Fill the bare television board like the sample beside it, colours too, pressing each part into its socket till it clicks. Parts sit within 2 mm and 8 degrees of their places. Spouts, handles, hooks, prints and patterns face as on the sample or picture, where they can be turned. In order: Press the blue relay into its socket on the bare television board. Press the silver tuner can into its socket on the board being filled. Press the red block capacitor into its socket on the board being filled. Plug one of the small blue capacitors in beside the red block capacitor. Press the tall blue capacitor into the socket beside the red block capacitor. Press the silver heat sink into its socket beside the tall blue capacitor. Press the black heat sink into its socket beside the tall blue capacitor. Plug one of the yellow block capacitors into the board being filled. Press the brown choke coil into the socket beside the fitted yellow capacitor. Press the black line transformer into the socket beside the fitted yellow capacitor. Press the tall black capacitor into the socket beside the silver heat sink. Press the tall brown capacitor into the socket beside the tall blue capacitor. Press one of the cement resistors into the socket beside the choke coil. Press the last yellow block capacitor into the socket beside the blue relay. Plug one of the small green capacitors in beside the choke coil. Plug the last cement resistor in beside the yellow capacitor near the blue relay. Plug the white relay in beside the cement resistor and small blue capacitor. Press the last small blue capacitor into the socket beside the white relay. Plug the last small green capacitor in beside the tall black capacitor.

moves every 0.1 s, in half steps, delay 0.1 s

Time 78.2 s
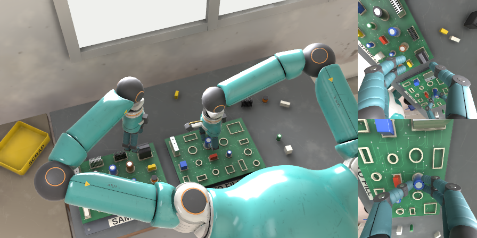C556 R524807437500600503467497594017t500483644i512517646m488517646e593726453 L465786427500600500530500595050t500534645i512467646m488467646e428732362

R500498500t500497499i500503499m500503499 L448506499500536500500
R500482500i500503499 L448508499500538500500
R503464503t500499500i500502500m500502500 L450510500500538500500
R517456520500504500500t500497501i500502501m500502501 L452512500500538500500
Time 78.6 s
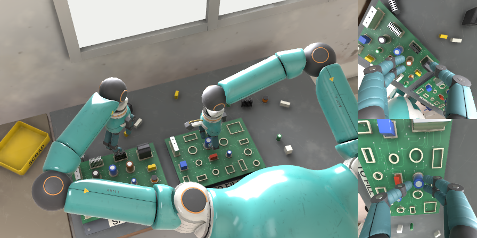C556 R524804437500600503467497594022t500480644i512520645m488520645e594724453 L453788427500600500555500584050t500534645i512467646m488467646e427733357

R532456541500508500500t500497501i500503501m500502501 L452512500500538500500
R545468557498510499500t500497501m500502501 L452514500500538500500
R551482566498510499500t500498501i500502501e559496512 L452514500500538500500
R554494571498510499500t500498501e560498510 L452516500502538501500
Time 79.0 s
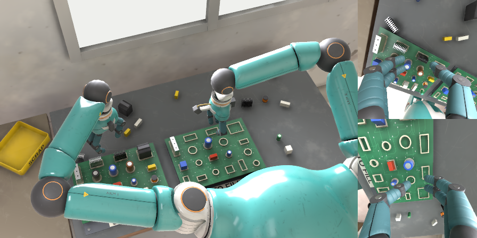C556 R533797448500600502473498596028t500477645i512522646m488522647e606722455 L443791427500600500576500565050t500534645i512467646m488467646e427734353

R554498571500510500500m500501500 L452516500502538501500
R554502571500510500500 L452518500500538500500
R556504571500510500500 L452518500500538500500
R554508571498510499500 L452520500500538500500
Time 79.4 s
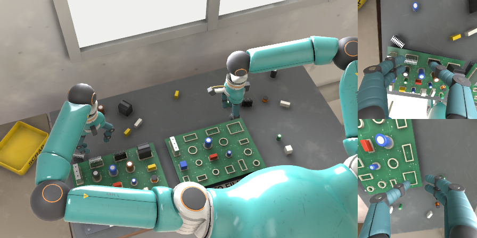C556 R544797464499600501481498598030t500476645i512523647m488523647e618724457 L432794427501600500591500541050t500534645i512467646m488467646e427734352

R555510569498510499500 L454520501500538500500
R553516568501510498500 L456524499500538500500
R551520566501510498500e529512502 L458526500502538501500
R542528554500510500500 L463530499502538501500
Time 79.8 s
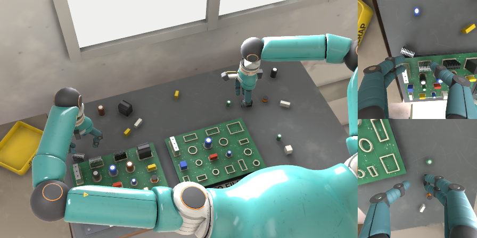C556 R556800478500600501488500599030t500476646i512523647m488523647e626728458 L423799427501600500599499514050t500534645i512467646m488467646e427735352

R528532538500510500500 L469532499499538502500
R515530519500508500500 L483530501499534502500
R504520507500508500500 L493520502500528500500
R500512500 L500512500500516500500
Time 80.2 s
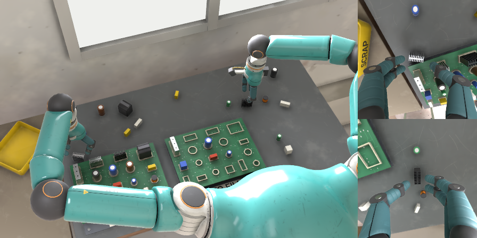C556 R560806484500600500495500600030t500476646i512523647m488523647e628731458 L418805427500600500599500489050t500534645i512467646m488467646e427735353

hold
hold
L500500500
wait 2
L500506500
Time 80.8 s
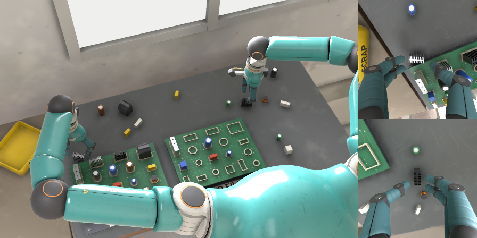C556 R560806484500600500495500600030t500476646i512523647m488523647e628731459 L418806427500600500599500487050t500534645i512467646m488467646e427735353

L499510502500498500500
L498516501
L498522501500498500500t500496500i500504500m500504500
L499522502t500495500i500505500m500505500
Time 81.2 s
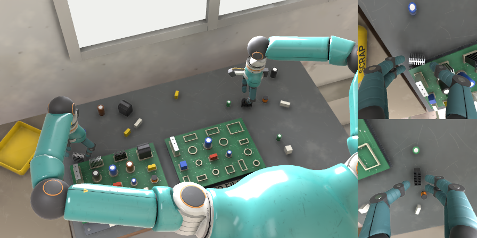C556 R560806483500600500495500600030t500476646i512523647m488523647e628731459 L418809427500600500599500488049t500534645i512467646m488468646e427736354

L500518500t500495500i500505500m500505500
L500512500t500495500i500505500m500505500
L500508500t500495500i500505500m500505500
Lt500496499i500503499m500503499
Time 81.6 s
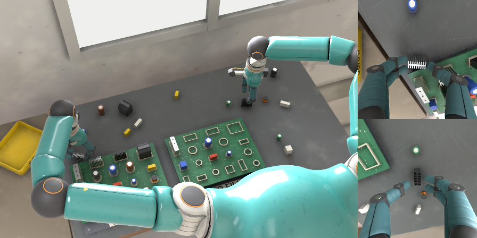C556 R560806483500600500495500600030t500476646i512523647m488523647e628731459 L418812427500600500599500488036t500527646i512474646m488474647e427736355

Lt500489497i500508498m500509498
Lt500486495i500510497m500510497
Lt500487496
Lm500510498
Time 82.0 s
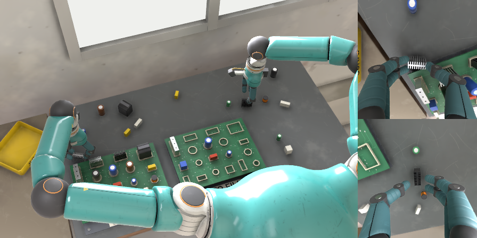C556 R560806483500600500495500600030t500476646i512523647m488523647e628731459 L418812427500600500599500488032t500524645i512475646m488475646e427736355

Lt500489497i500509498
L500498500t500490497m500509498
L502482501i500508499
L506464502t500491498m500508498
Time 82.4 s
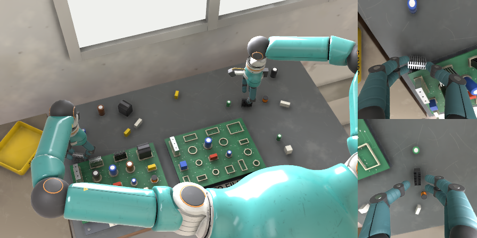C556 R560806484500600500495500600030t500476646i512523647m488523647e628731459 L418811427500600500599500488032t500524645i512476646m488476646e427736354

L524450505500496500500i500507498m500507498
L545444509500492500500t500492498i500506498
L569448514500490500500t500493498i500505499m500506499
L585456517500488500500t500494498i500504499m500505499
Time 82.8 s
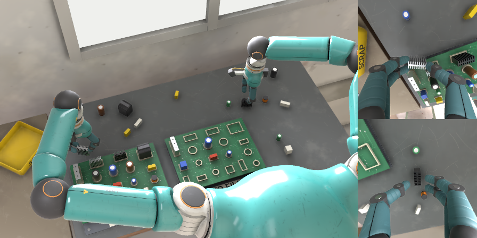C556 R560806483500600500495500600030t500476646i512523647m488523647e628731459 L427800429500600500600500493032t500525645i512476646m488476646e427735354

L592464519500488500500
L592472519500488500500t500495499m500505499
L595478518498490499500e504492541
L597482519498490499500t500494499
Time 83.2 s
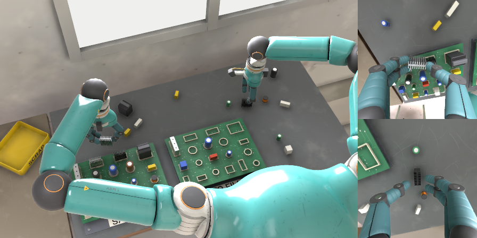C556 R560806483500600500495500600030t500476646i512523647m488523647e628731459 L447794433500600500600500501033t500525645i512476646m488476646e427734361

L598482521500488500500
L597488519500488500500
L596492521500488500500t500495498i500503499m500504499
L598494521500488500500m500503499
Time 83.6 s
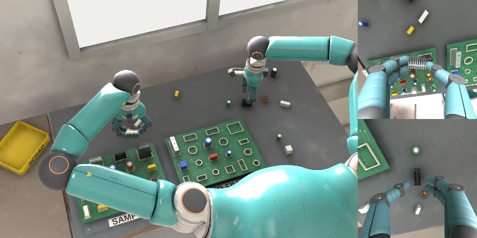C556 R560806483500600500495500600030t500476646i512523647m488523647e628731459 L468790438499600500600501510033t500525645i512475646m488476646e429732374

L598498521500488500500t500496499i500502499e526488575
L596500521500488500500t500495499i500504499m500504499e532484574
L599504519500488500500t500493498i500506499m500506498
L597512519500488500500t500491498m500507499
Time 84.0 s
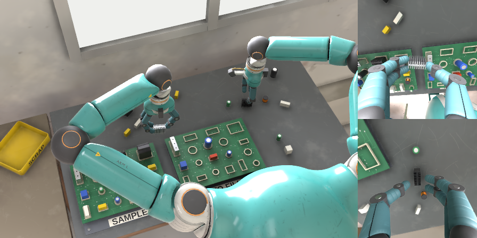C556 R560806483500600500495500600030t500476646i512523647m488523647e628731459 L490790442498600500598502519033t500525645i512475646m488475646e436730391

L594522520500488500500i500506499
L586532520500488500500t500492498
L562542515500490500500t500494498i500505499m500506498e538508555
L536544507501490498500t500495499i500504499m500504499e522510532
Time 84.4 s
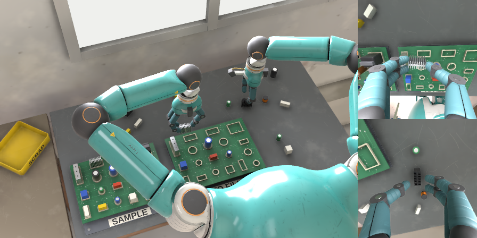C556 R560806484500600500495500600030t500476646i512523647m488523647e628731459 L508797446498600499596502527032t500525645i512475646m488475647e446731406

L514534502502490499500t500496499i500503499
L504524501500492500500t500497499m500503499
L500514500500494500500
Li500502500
